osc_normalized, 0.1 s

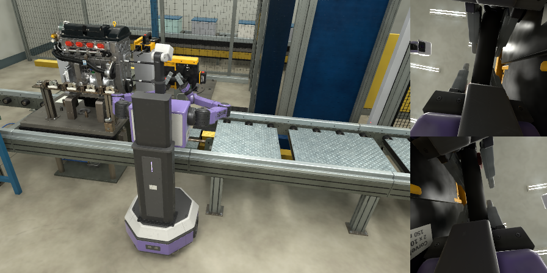R 548 7 545, -3 55 84, -100 1 -4, 37. L 540 66 546, -16 -51 85, 98 -1 18, 44. Base. Camera -1453 -454 1247, 85 10 -51, 14 -99 4

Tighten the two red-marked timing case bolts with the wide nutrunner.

[0.002, 0.016, -0.002, 0.000, 0.000, 0.000, 0.42, 0.002, 0.016, -0.001, -0.003, 0.002, 0.002, 0.09, 0.000, 0.000, 0.000]
